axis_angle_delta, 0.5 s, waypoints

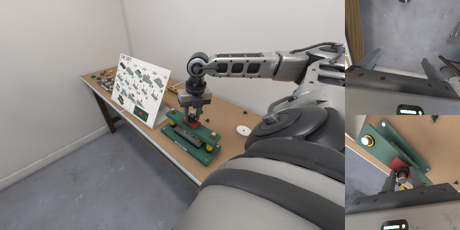R 316 -396 927, -1 0 -100, -57 -82 0, 37. L 450 187 1143, 0 0 -100, 0 100 0, 110. Base. Head -46 40. Camera 99 -61 1269, 53 -55 -64, -72 -70 0

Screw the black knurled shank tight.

right position: 0.0 0.0 -0.1; rotation: 0.00 0.00 1.00 59.5
left position: 0.0 0.0 0.0
base: 0.0 0.0 0.0
head: 0.8 -0.2
